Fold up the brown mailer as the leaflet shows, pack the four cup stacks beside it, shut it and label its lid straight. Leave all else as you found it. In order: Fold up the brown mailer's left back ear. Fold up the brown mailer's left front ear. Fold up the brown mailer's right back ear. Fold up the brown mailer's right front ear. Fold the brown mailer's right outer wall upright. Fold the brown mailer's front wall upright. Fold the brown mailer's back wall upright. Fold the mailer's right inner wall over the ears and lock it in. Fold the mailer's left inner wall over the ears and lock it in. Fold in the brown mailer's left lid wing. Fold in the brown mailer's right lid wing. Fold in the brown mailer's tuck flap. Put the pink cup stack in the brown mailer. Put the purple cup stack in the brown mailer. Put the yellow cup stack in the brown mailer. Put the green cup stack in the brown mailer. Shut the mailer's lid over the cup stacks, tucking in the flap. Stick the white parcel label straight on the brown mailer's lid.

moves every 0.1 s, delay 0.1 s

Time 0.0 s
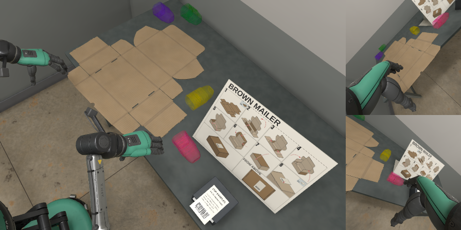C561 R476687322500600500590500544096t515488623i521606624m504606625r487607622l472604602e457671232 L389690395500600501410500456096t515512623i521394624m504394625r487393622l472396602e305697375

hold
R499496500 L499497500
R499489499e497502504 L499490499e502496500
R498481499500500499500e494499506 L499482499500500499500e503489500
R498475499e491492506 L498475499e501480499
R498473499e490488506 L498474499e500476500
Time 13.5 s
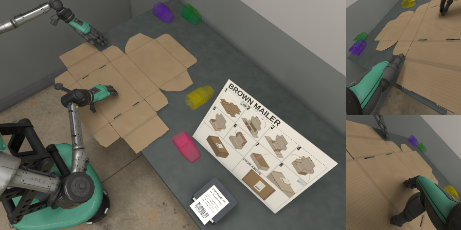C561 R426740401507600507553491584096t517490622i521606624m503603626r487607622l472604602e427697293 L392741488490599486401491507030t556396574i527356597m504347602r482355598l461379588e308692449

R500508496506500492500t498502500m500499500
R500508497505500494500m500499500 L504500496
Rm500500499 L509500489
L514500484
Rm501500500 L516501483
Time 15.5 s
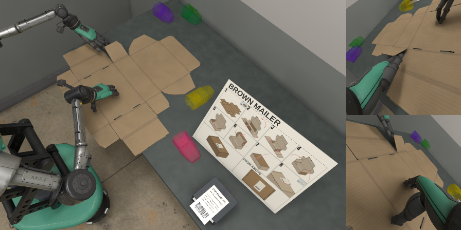C561 R427739401499600500553501585096t516492623i521606624m504605624r487607622l472604602e429695296 L401741477490599487401491506030t556396574i527357597m504347602r482355598l461379587e310695447

Rt500497500
Rm501502502 Li500499499
Rt500499500 Li500497496
hold
Rm501503501 L502501501i500501500
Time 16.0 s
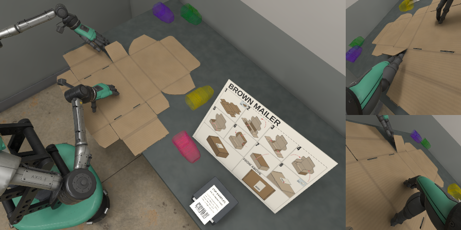C561 R427739401498600500554501584096t515488623i521606624m504605625r487607622l472604602e429695297 L401741477490599487401491506030t556396574i527356597m504347602r482355598l460379588e310695447

Li501498496
L502501501
Rm502504501 Li501496494
Li501496494
Li501496493
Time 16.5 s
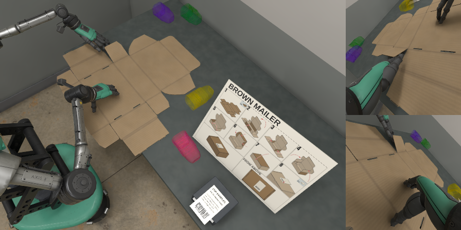C561 R427739401498600500554501584096t515488623i521606624m504605625r487607622l472604602e429695297 L401741477490599487401491506029t556396574i527358599m504347602r482355598l460379588e311695447

Rm502505501 L504504503501502494500i501496493
L508507504502505487500i500497493
L509509504503506483500
L509509504504506482500i500500496
L509510505504507482500
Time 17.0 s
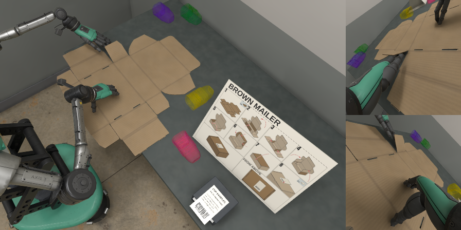C561 R427739401498600500554501584096t515488623i521606624m504605626r487607622l472604602e429695297 L404743478505599490401506512030t556396574i527355594m504347602r482355598l460379588e309698445

Rm501506500 L510508504503507482500i501499497
R500510499 L513501498501506484500i501498498
L517492490500505488500
L520486484499505493500i501499500
L522484480499505498500
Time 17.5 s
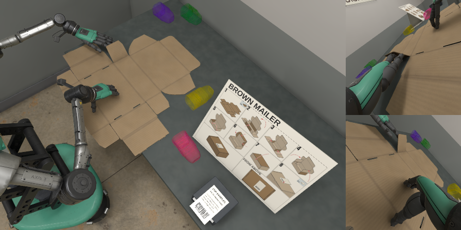C561 R427739401498600500554501584096t515488623i521606624m504606626r487607622l472604602e429695296 L411744478532594491409533523030t556396574i527355592m504347602r482355598l460379588e309702440

Rm502506500 L523489478500504501500i501499500
L523496476501504502500i501499501
L522506476501504502500i501500501
Rm502506500 L522512478500504502500i501500501
L518518481500504502500
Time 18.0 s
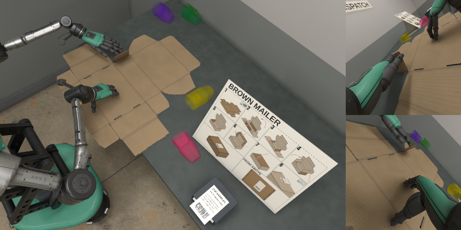C561 R427739401498600500554501584096t515488623i521606624m504606626r487607622l472604602e429695296 L422739465532594489411534530031t556396574i527355593m504347602r482355598l460379587e315703439

L514521485501503502500i500501503
Rm501507500 L510521490m501500499
Rm501507499 L507519493i499502503
L504513497500500501500i499500500m502500499
L502508499m502500500
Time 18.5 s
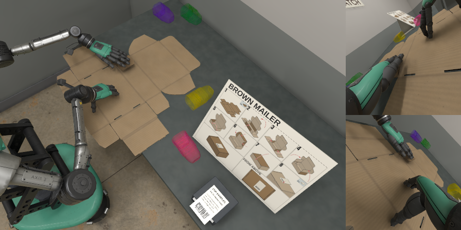C561 R427739401498600500554501584096t515488623i521606624m504606625r487607622l472604602e429695296 L428749458529595489411532534030t556396574i527356597m504347602r482355598l460379587e322704435

Li500500499m502499500
L500501501i500501500
L497489506500500500500i500501501m501501501
L492477514499499499500m500501501
L483473524499497498500
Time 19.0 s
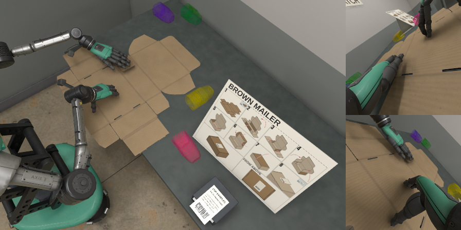C561 R427739401498600500554501584096t515488623i521606624m504606625r487607622l472604602e429695296 L428749458529595489411531534030t556396574i527356596m505345601r482355598l460378587e322704435

Rm501506501 L475478530499495497500m499501501
L469487532499494497500
L465497530499494498500
L458498518499494498500
L452496505499494498500e447500496
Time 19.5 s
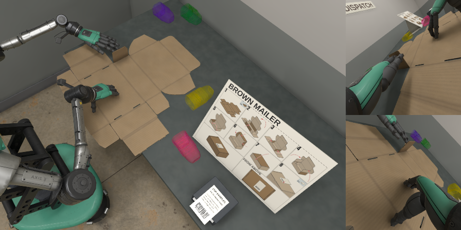C561 R427739401498600500554501584096t515488623i521606624m504606625r487607622l472604602e429695296 L414739472534593490410536526030t556396574i527356597m505347602r482355598l460378587e309703439

Rm502507500 L449498493499495499500e442499491
L450503486499496499500
L451508481499496499500
Rm502507500 L452510479499497499500
L452511478499497499500
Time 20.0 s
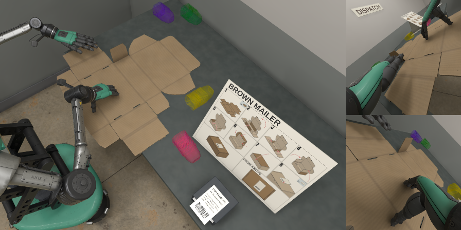C561 R427739401498600500554501584096t515488623i521606624m504606625r487607622l472604602e429695296 L388738468538592493410539518030t556396574i527356597m505347602r482355598l460378587e280703432

L451511478499497499500
L451511478499496499500
L451512477499496499500
L451512477499496499500
Rm501508499 L453513478499497499500
